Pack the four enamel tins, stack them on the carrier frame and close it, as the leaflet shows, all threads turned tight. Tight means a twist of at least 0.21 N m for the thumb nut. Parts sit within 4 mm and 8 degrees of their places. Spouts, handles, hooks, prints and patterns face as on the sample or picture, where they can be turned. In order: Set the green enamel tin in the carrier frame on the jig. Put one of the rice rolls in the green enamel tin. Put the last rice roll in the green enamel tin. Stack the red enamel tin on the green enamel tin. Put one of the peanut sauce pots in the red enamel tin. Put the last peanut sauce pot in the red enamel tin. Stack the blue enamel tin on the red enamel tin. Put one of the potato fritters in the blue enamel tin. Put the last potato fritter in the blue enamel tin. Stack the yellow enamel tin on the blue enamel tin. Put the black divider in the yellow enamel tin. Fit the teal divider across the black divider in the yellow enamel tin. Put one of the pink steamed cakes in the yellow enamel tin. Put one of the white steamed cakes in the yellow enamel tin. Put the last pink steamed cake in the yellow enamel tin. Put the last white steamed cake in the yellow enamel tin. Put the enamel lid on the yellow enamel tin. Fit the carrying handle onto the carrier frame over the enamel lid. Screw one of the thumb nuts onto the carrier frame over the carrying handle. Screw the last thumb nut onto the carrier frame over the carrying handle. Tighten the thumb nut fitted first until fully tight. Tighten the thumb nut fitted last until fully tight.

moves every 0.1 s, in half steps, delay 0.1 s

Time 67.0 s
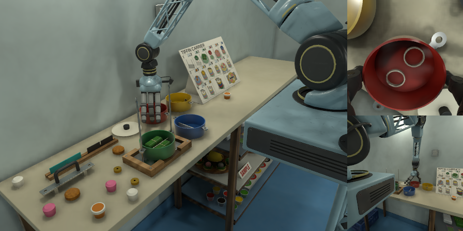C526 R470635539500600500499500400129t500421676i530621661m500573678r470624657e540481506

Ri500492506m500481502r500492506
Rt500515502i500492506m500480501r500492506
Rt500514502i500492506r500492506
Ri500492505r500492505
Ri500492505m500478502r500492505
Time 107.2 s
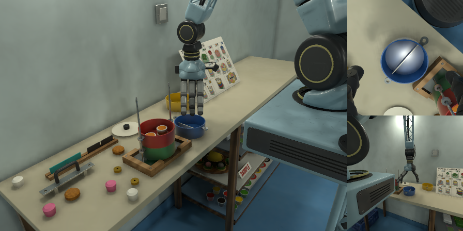C526 R514611504500600500490500400148t500413676i530623659m500585678r470623659e563442474

R500506500
hold
hold
R492520502
R483542503
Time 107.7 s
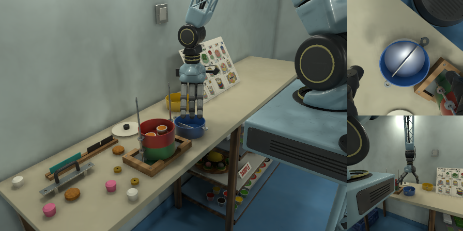C526 R514613504500600500488500401148t500413676i530623659m500585678r470623659e561443475

R479564504
R482570501e439544530
R491566501
R496554500
R502540499
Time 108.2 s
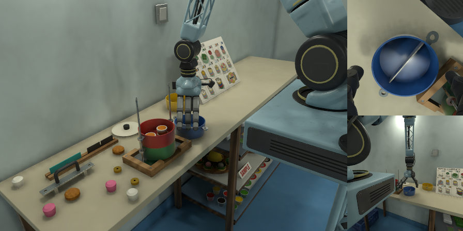C526 R510628504500600500488500401148t500413676i530623659m500585678r470623659e549453483

R502528499
R500514500
R500506500
hold
hold
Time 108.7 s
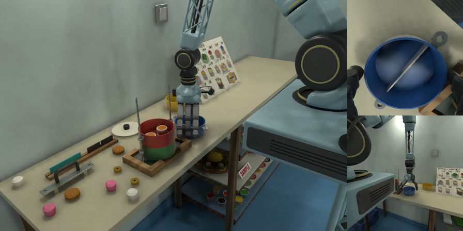C526 R510634504500600500488500401148t500413676i530623659m500585678r470623659e545457485

Rt500503500i500502498m500499500r500502498
Rt500506500m500495500
hold
Rm500496500
Rt500502500m500496500
Rt500502500m500496500
Rt500502500m500496500
Rt500503500m500496500
Rt500503500m500501500
Rt500503500
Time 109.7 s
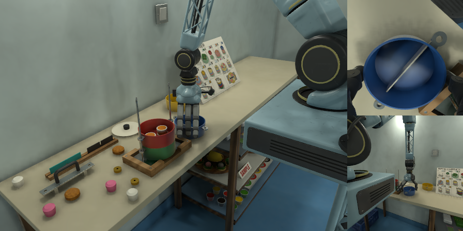C526 R510634504500600500488500401130t500421676i530622660m500575678r470622660e545457485

Rt500501500m500496500
Rt500505501i500499500m500487501r500500499
Rt500510502i500496503m500480502r500496503
Rt500512502i500493506m500481502r500492506
Rt500514502i500494505m500480502r500493505
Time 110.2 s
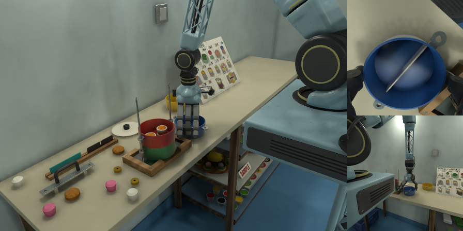C526 R510634504500600500488500401127t500422676i530616664m500573678r470616664e545457485

Rt500514502i500495503r500496503
Ri500495503r500499501
Ri500497502
hold
R500496500
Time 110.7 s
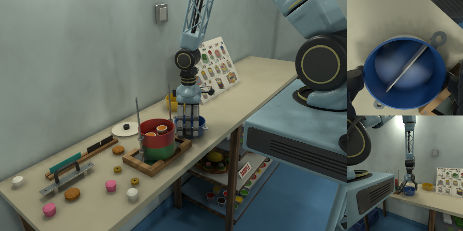C526 R510634504500600500488500401126t500423676i530604673m500573678r470609670e544457485

R500478500
R500454500
R500426500
R500404500i500502498r500499501
R500390500
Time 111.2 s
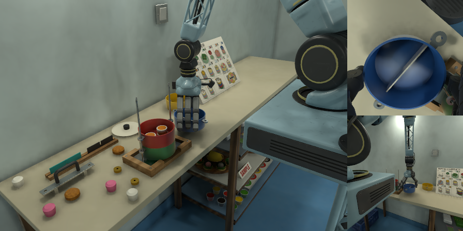C526 R510624504500600500488500401126t500423676i530606672m500573678r470609670e550451482

R500386500
R500390500
R500398500
R505410497498504501500
R511418491498510501500
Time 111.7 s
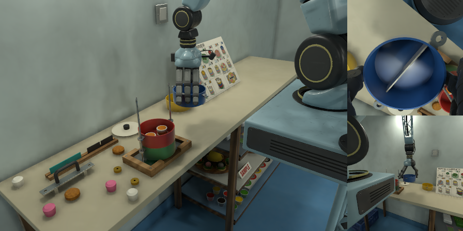C526 R511596504500600501488501401126t500423676i530602674m500573678r470606672e568437467

R519416477500522500500
R522410463499532498500
R516408453499538498500
R508412451499538498500
R499418449498540501500
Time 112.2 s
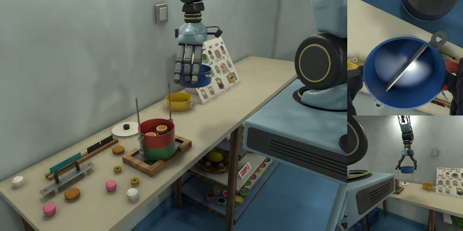C526 R515574496499600501464501407126t500424676i530602674m500573678r470606672e580427445

R494424448498540501500
R488430446499540498500
R484434447499540498500
R479438443499540498500
R476442442497540499500
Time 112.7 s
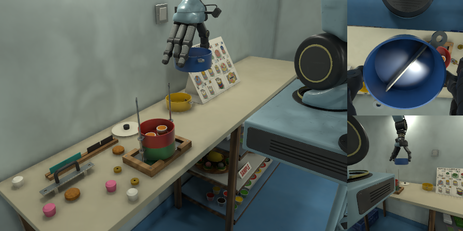C526 R513556482499600501434500425125t500424676i530602674m500573678r470606672e588423423

R471448441497538499500
R465454439498538501500
R459466436500538500500
R454476439500538500500
R451496446497536499500
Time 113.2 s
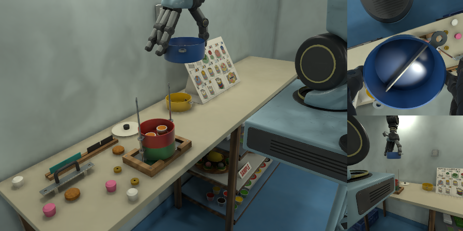C526 R504544466499600501412500452125t500424676i530602674m500573678r470606672e592422412

R452514452497532499500
R450536460498532501500
R451552469500534500500
R454572481500536500500
R457586491498536501500
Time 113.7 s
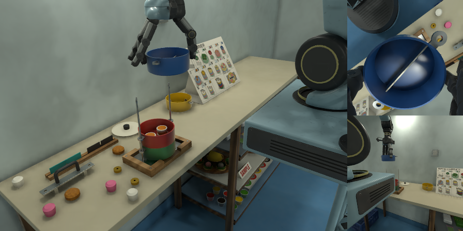C526 R492552455500600501402501482125t500424676i530602674m500573678r470606672e586423421

R465588500499534503500
R473584505501530502500
R484572505501520502500
R493562504
R498546501501502502500
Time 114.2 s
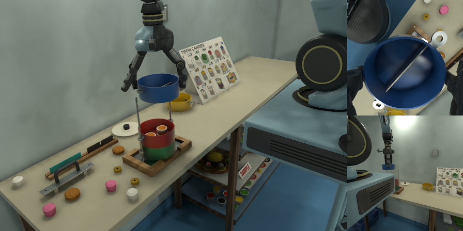C526 R484573455500600500400500507125t500424676i530602674m500573678r470606672e570427439

R501532502
R500516500
hold
hold
hold
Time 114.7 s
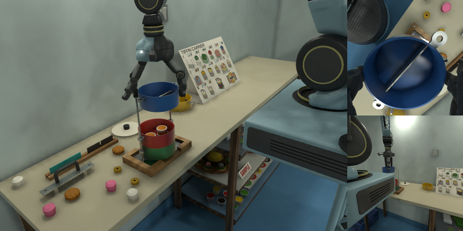C526 R484579455500600501400500507125t500424676i530602674m500573678r470606672e566429443

R499500505
R497500511
R494500513498500501500
R494498513
R493498511
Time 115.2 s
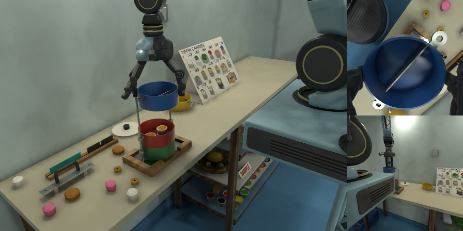C526 R483579457499600500400499507125t500424676i530602674m500573678r470606672e565429443

R493498511
R494500513
R496500512
R496500512500498500500
R494498513
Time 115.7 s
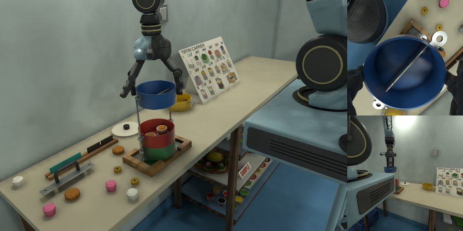C526 R481579460499600500400499507125t500424676i530602674m500573678r470606672e564430446

R494498513498500501500
R494498513
R494500513
R493500511
R495502510
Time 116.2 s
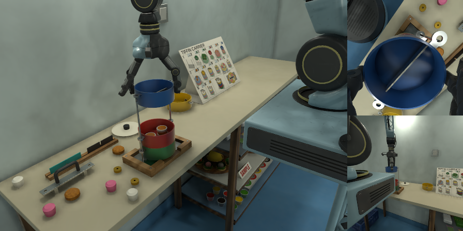C526 R480579464499600499400499506125t500424676i530602674m500573678r470606672e563431448

R495502508
R498506504
R498510501
R500516500
R501520502
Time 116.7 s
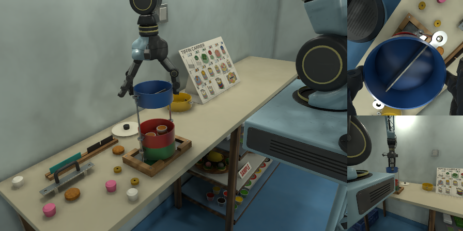C526 R479580465499600499400499506125t500424676i530602674m500573678r470606672e562432450

R503538501
R502554499e470522535
R501568497e460528538
R500570500e457528533
R500562500500498500500e458526523
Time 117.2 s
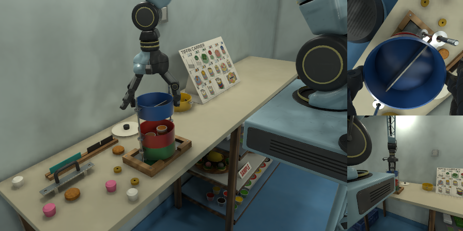C526 R479593465499600499400499506125t500424676i530602674m500573678r470606672e555436456

R500550500
R502536499
R502524499
R500512500
hold
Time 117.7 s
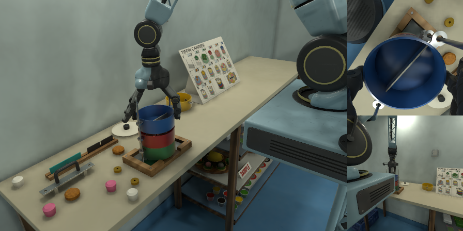C526 R479604465499600499400499505125t500424676i530602674m500573678r470606672e547441460

hold
hold
hold
R502500499
R502502499
R500504500
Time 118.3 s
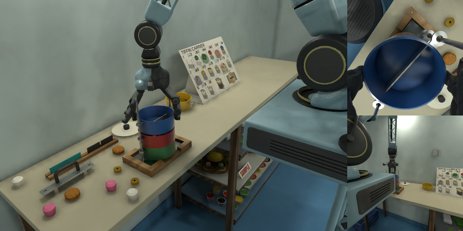C526 R479604465499600499400499505125t500424676i530602674m500573678r470606672e547442461

R501504502
R501504502
R502504499
R500504500
R500504500
